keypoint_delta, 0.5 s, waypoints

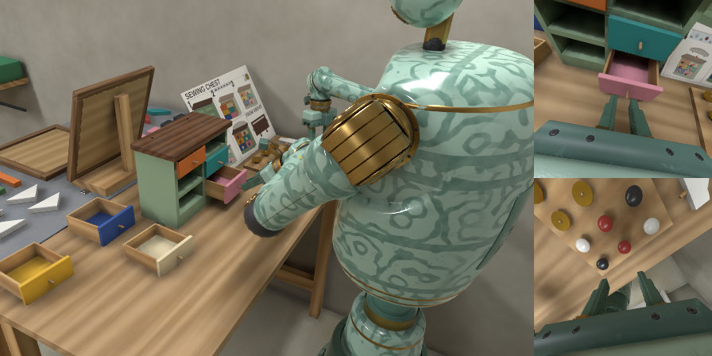R 201 598 1293, 5 99 -13, 81 3 59, 50. L -21 628 1070, -69 64 33, 43 0 90, 22. Base. Camera 716, 2 49 87, 100 -5 0

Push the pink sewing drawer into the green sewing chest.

R500500500 L467513524501500501500501501 B500500500
